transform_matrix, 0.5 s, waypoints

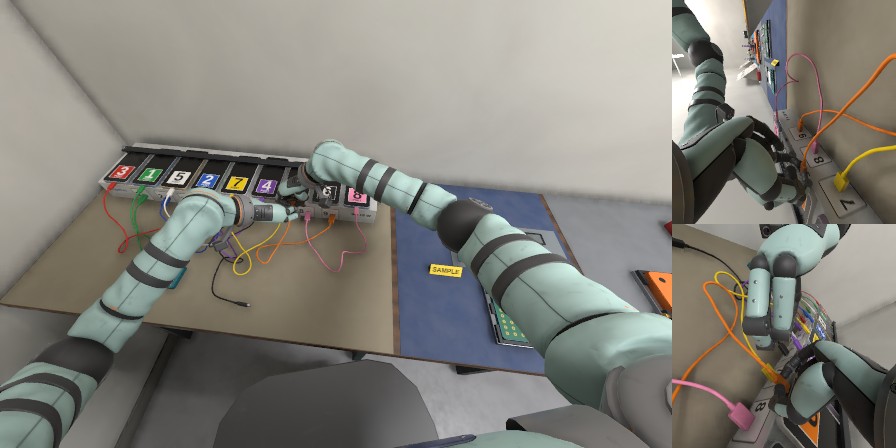R 583 31 823, 12 0 -99, 24 97 3, 2, tips 14 29 91, 16 49 92, 5 38 53. L 539 51 858, 69 -22 -69, 25 97 -5, 15, tips 14 -20 90, 14 -58 91, 6 -37 62. Base. Head -9 46. Camera 153 -12 1331, 57 -10 -82, -15 -99 2
right matrix: -0.964 0.241 0.115 0.583 0.243 0.970 -0.001 0.031 -0.112 0.027 -0.993 0.823; gripper: 0.002; thumb: 0.014 0.029 0.091; index: 0.016 0.049 0.092; middle: 0.005 0.038 0.053
left matrix: -0.678 0.255 0.689 0.539 0.140 0.966 -0.219 0.051 -0.721 -0.052 -0.691 0.858; gripper: 0.015; thumb: 0.014 -0.020 0.090; index: 0.014 -0.058 0.091; middle: 0.006 -0.037 0.062
base: 0.000 0.000 0.000
head: -0.149 0.798

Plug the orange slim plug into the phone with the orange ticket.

right matrix: -0.963 0.242 0.119 0.582 0.244 0.970 0.006 0.031 -0.114 0.035 -0.993 0.826; gripper: 0.013; thumb: 0.014 0.021 0.091; index: 0.015 0.058 0.092; middle: 0.005 0.036 0.058
left matrix: -0.680 0.254 0.688 0.475 0.140 0.966 -0.219 0.081 -0.720 -0.053 -0.692 0.888; gripper: 0.009; thumb: 0.014 -0.023 0.089; index: 0.014 -0.054 0.091; middle: 0.005 -0.037 0.061
